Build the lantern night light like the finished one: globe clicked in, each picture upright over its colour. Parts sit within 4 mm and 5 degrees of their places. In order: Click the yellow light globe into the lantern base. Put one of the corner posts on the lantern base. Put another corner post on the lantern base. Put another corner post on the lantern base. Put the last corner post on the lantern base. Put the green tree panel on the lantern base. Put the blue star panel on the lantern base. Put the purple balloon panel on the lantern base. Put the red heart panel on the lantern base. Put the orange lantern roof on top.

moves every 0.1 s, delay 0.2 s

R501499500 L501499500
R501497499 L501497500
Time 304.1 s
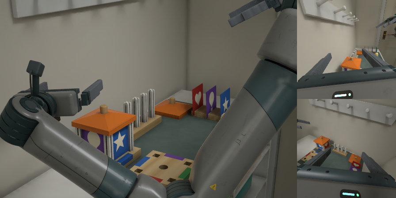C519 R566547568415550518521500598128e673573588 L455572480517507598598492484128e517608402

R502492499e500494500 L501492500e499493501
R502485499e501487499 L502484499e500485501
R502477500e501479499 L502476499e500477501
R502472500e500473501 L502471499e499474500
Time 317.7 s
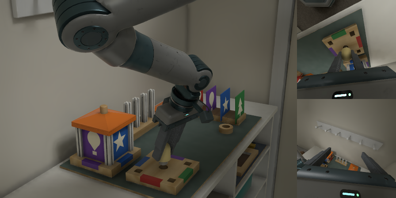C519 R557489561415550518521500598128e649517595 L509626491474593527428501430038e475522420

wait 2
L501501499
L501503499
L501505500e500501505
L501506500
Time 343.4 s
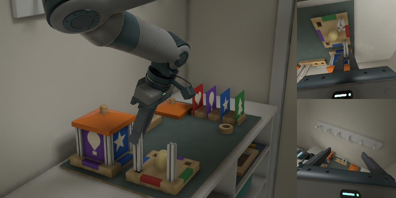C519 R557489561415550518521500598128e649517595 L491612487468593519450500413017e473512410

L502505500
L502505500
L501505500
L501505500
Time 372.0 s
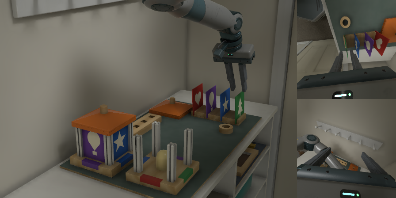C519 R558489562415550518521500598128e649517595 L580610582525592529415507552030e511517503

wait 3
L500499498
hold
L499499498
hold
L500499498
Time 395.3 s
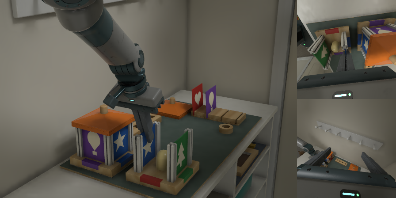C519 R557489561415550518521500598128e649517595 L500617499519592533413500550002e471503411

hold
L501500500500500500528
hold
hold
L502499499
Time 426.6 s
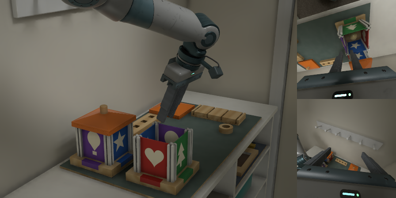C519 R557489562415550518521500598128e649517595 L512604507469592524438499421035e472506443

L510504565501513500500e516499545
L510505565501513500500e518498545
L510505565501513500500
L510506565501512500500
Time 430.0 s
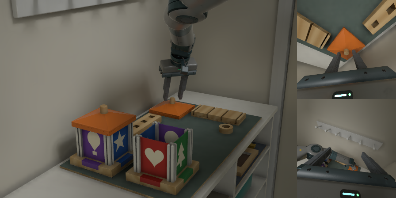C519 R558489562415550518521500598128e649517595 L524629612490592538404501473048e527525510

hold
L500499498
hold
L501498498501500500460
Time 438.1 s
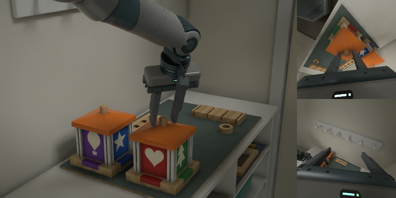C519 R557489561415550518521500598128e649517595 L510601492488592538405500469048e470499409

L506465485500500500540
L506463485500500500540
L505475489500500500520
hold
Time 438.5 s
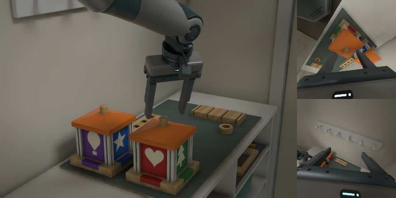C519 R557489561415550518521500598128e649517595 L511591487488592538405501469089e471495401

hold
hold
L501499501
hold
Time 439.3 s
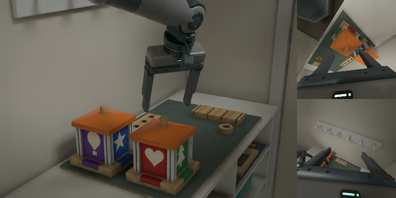C519 R558489561415550518521500598128e649517595 L511588487488592538405501469101e472494399

L501496498
hold
hold
hold
hold
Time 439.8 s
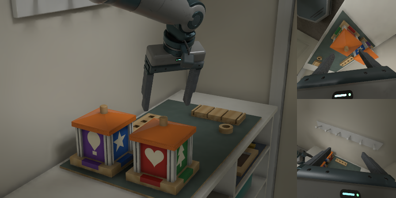C519 R557489561415550518521500598128e649517595 L511588486488592538405501469101e472493398

L496489501
L490479502500500500528
L482466503e504480484
L478460503e504478480
L479462503e505482481
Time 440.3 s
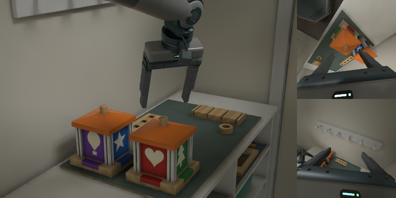C519 R557489562415550518521500598128e649517595 L509584487488592538405501469115e472491396

L485471502e505489487
L492483501e503493495
hold
L500497500
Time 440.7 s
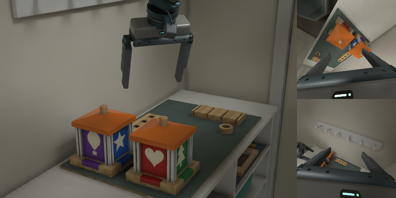C519 R557489561415550518521500598128e649517595 L502572488488592539405501469128e474485389

L501498500
hold
hold
hold
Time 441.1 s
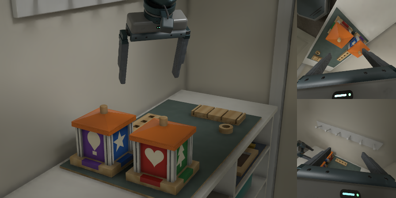C519 R557489562415550518521500598128e649517595 L501570488488592538405501469128e475484388

hold
hold
hold
hold
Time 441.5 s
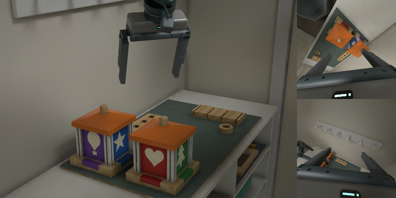C519 R557489561415550518521500598128e649517595 L501570488488592538405501469128e475484388

hold
hold
hold
hold
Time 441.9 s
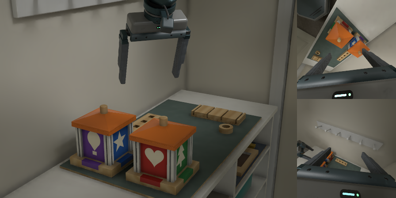C519 R557489561415550518521500598128e649517595 L501570488488592538405501469128e475484388

done
